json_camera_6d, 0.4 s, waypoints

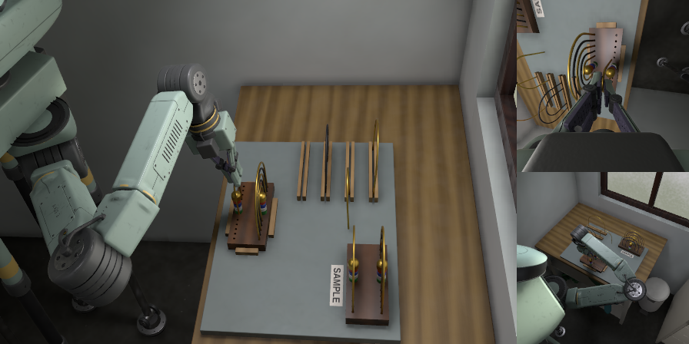R -51 5 1319, 33 65 68, -94 15 31, 3. Base. Camera 1126, -10 -67 -74
{"arm": {"position": [-0.051, 0.005, 1.319], "rotation": [-0.097, 0.745, -0.660, -0.938, 0.153, 0.310], "gripper": 0.003}, "base": [0.000, 0.000, 0.000]}

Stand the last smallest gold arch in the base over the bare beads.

{"arm": {"position": [-0.050, 0.011, 1.326], "rotation": [-0.096, 0.746, -0.659, -0.938, 0.154, 0.312], "gripper": 0.000}, "base": [0.000, 0.000, 0.000]}
